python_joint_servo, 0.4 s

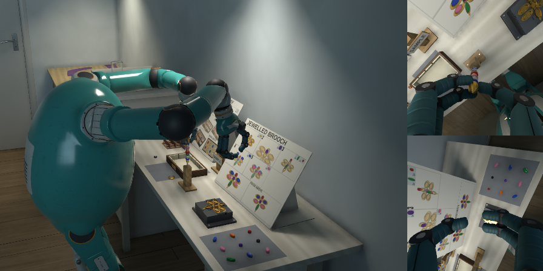R joints 83 95 -61 125 -90 83 34, 419 -336 269, 33 -7 -94, -90 -32 -29, 22, tips 0 -20 130, 12 19 131, -12 19 130. L joints 92 35 -66 107 -89 96 -45, 374 6 192, 0 0 -100, -71 -70 0, 2, tips 0 11 129, 12 -11 130, -12 -4 128. Torso joints 484. Base. Camera -249 -1582 846, 38 86 -34, 92 -39 2
right.servo_j([1.451, 1.653, -1.057, 2.174, -1.572, 1.444, 0.592])
right.gripper.move(0.022)
right.move_thumb(0.000, -0.020, 0.130)
right.move_index(0.012, 0.019, 0.131)
right.move_middle(-0.012, 0.019, 0.130)
left.servo_j([1.600, 0.617, -1.153, 1.862, -1.550, 1.670, -0.792])
left.gripper.move(0.002)
left.move_thumb(0.000, 0.011, 0.129)
left.move_index(0.012, -0.011, 0.130)
left.move_middle(-0.012, -0.004, 0.128)
torso.move(0.484)
base.move(0.000, 0.000, 0.000)

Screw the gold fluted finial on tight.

right.servo_j([1.451, 1.651, -1.058, 2.171, -1.573, 1.444, 0.590])
right.move_index(0.012, 0.019, 0.130)
left.servo_j([1.594, 0.618, -1.145, 1.852, -1.551, 1.677, -1.657])
left.gripper.move(0.000)
left.move_thumb(0.000, 0.001, 0.123)
left.move_index(0.012, 0.001, 0.124)
left.move_middle(-0.012, -0.004, 0.129)
